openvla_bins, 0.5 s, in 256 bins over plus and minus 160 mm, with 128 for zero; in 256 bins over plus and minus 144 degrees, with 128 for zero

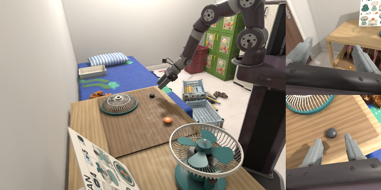R 109 -64 1103, -66 68 33, -6 -48 88, 52. L 722 128 485, -66 45 -60, -67 -1 74, 94. Base. Camera 564, -5 -88 -48

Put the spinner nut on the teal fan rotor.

96 154 135 128 128 128 141 128 128 128 128 128 128 255 128 128 128
